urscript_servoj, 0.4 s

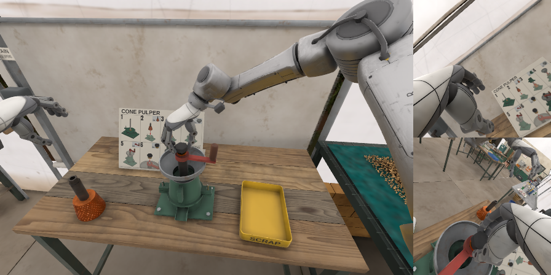R joints 111 42 -125 83 -7 44 94, 630 -2 1155, 0 0 -100, -11 99 0, 36, tips 14 24 135, 25 76 136, 6 77 136, -11 74 131. L joints 23 71 -9 132 41 -55 45, 632 338 1262, 54 -15 -83, -80 21 -56, 69, tips 12 -8 134, 25 -94 136, 6 -94 135, -11 -95 131. Torso joints 822. Base. Head -9 36. Camera 143 -11 1537, 80 -12 -58, -15 -99 0
servoj([1.9436, 0.7368, -2.1792, 1.4464, -0.1147, 0.7607, 1.6395]) # right
rq_move(166) # right
set_thumb([0.014, 0.024, 0.135]) # right
set_index([0.025, 0.076, 0.136]) # right
set_middle([0.006, 0.077, 0.136]) # right
set_ring([-0.011, 0.074, 0.131]) # right
servoj([0.4009, 1.2442, -0.1535, 2.3011, 0.7180, -0.9535, 0.7861]) # left
rq_move(85) # left
set_thumb([0.012, -0.008, 0.134]) # left
set_index([0.025, -0.094, 0.136]) # left
set_middle([0.006, -0.094, 0.135]) # left
set_ring([-0.011, -0.095, 0.131]) # left
set_torso([0.822])
set_base([0.000, 0.000, 0.0000])
set_head([-0.1518, 0.6197])

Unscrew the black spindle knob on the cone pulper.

servoj([1.8733, 0.6295, -2.1172, 1.1989, -0.1627, 1.1505, 1.3238]) # right
rq_move(212) # right
set_thumb([0.019, 0.067, 0.117]) # right
set_index([0.023, 0.051, 0.128]) # right
set_middle([0.006, 0.062, 0.131]) # right
set_ring([-0.011, 0.072, 0.131]) # right
servoj([0.3999, 1.2446, -0.1527, 2.3016, 0.7181, -0.9530, 0.7862]) # left
set_thumb([0.011, -0.009, 0.134]) # left
set_middle([0.006, -0.093, 0.135]) # left
set_ring([-0.011, -0.095, 0.132]) # left
set_base([0.000, 0.000, -0.0003])
